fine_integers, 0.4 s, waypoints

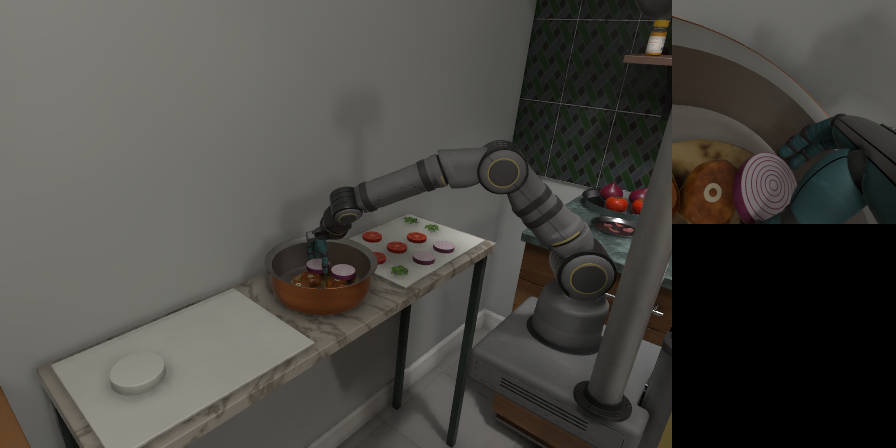R 569 231 49, 1 0 -100, 94 -35 1, 64, tips 13 1 105, 18 78 105, 3 78 105. Base. Camera -152 936 586, 63 -67 -40, -72 -69 2
56909,23078,4876,25698,17870,144,6443,1280,71,10461,1784,7794,10550,313,7754,10526,0,0,0

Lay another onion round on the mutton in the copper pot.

54809,17023,11467,27200,15424,140,6879,1281,-125,10461,1784,7993,10550,313,8054,10526,-5,-11,1
